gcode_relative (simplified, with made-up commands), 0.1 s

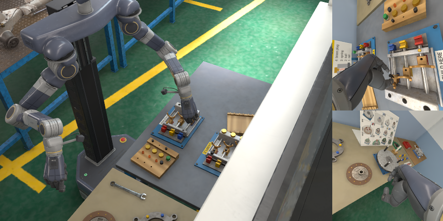R 356 -521 222, 0 0 -100, 67 -75 0, 10, tips 18 29 106, 18 65 108, 6 43 74, -10 40 66, -21 39 59. L 472 180 72, 0 39 -92, -62 72 31, 11, tips 15 -28 125, 15 -65 126, 6 -44 75, -10 -40 66, -21 -39 60. Base. Camera 1122 -849 1358, -43 55 -71, 80 60 -2

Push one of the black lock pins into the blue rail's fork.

T1 G91 G1 X0.0 Y0.0 Z0.0 A0.0 B0.0 C0.0 S10.4
T2 G91 G1 X0.1 Y0.3 Z-1.7 A0.0 B0.0 C0.0 S11.6
